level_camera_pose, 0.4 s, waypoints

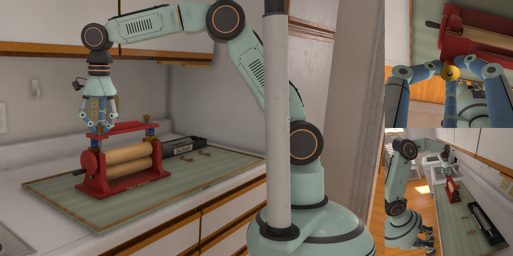R -259 205 938, 1 100 -1, 84 0 54, 22, tips 0 -19 146, 21 5 146, -13 12 145. Base. Camera 426, 1 21 98, 100 -4 0
R435551484501600499584500554022t500500500i500500500m500500500 B500500500

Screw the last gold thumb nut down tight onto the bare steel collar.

R435551485500600500598500517006t500520489i468496484m515477485
